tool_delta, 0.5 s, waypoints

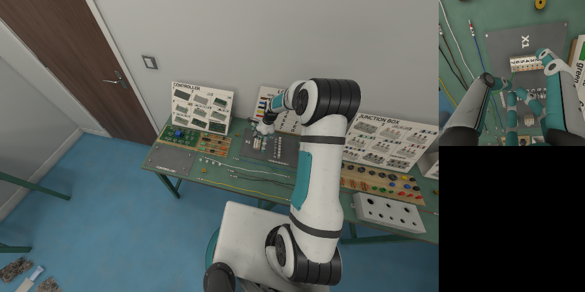R 253 770 565, 0 100 0, 97 0 25, 12, tips 0 -12 141, 73 -24 150, 9 12 144, -9 12 143, -89 -29 147. Base. Camera 1760, 0 83 55, 100 0 0

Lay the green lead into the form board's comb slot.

R439516495500500427507t500495506i495502500m501502503r499502503l498499498 B500501500
